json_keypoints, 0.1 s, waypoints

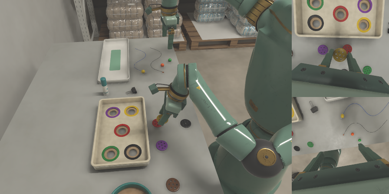R 466 -315 206, 0 0 -100, 0 -100 0, 110. L 556 37 82, 33 -8 -94, -26 -96 -2, 43. Camera 673 515 656, -9 -72 -69, -99 14 -2
{"right": {"points": [465.6, -315.2, 325.6, 465.5, -250.3, 205.5, 465.5, -380.3, 205.7]}, "left": {"points": [516.0, 46.4, 195.1, 547.2, 6.9, 81.7, 563.8, 67.8, 82.6]}}

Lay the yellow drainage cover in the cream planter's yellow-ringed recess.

{"right": {"points": [465.8, -314.7, 325.8, 465.7, -249.7, 205.8, 465.7, -379.7, 205.9]}, "left": {"points": [548.4, 13.8, 191.1, 585.6, -25.6, 80.9, 603.2, 23.5, 81.6]}}
